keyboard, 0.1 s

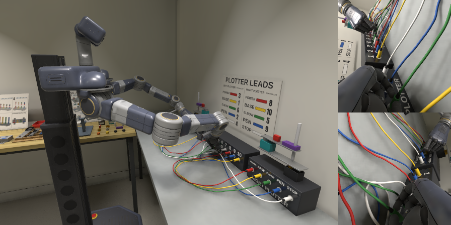R 245 444 847, 38 92 10, -34 4 94, 1, tips 16 36 107, 18 57 109, 7 46 63, -10 43 55, -22 42 50. L 168 441 1183, 54 83 13, -27 2 96, 1, tips 19 -35 107, 19 -58 107, 6 -45 63, -10 -43 55, -22 -42 50. Base. Camera 486, 0 27 96, 100 1 0

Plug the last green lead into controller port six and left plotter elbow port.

R> x1 ring 0 0 1 L> x1 thumb -1 4 4 index -1 -3 3
